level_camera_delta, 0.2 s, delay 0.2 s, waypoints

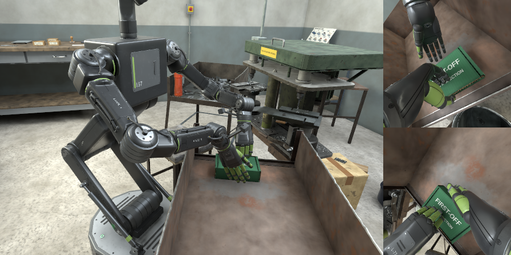R 205 535 906, 33 41 85, 35 78 -52, 29, tips 55 104 75, 27 143 97, 5 153 102, -18 145 97, -40 123 85. L 223 570 983, 3 98 21, 10 -21 97, 39, tips 15 -19 124, 21 -74 125, 4 -74 125, -13 -75 121, -28 -77 109. Base. Camera 1253, 1 41 91, 100 -2 0

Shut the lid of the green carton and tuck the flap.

R490430470500500500501t500500500i500500501m500500500r500500500l500500500 L510500490500500500501t500500500i500498501m500500500r500500500l500500500 B500500500
